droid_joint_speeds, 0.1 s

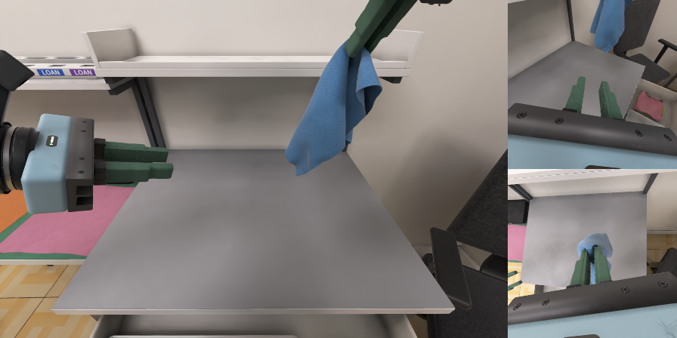R joints 159 34 -77 94 94 -94 49, 555 -139 516, 57 15 -81, 24 -97 -1, 9. L joints 122 68 -66 133 92 -38 1, 482 129 381, 49 -79 -37, -87 -45 -18, 24. Torso joints 268. Base. Head 0 36. Camera 243 0 543, 81 0 -59, 0 -100 0

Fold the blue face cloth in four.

[-0.04, -0.15, 0.26, -0.14, -0.23, -0.01, -0.08, 0.95, -0.13, -0.11, 0.00, 0.03, -0.51, 0.42, 0.53, 0.78, -0.003, 0.000, 0.000, 0.00, 0.00, 0.00]
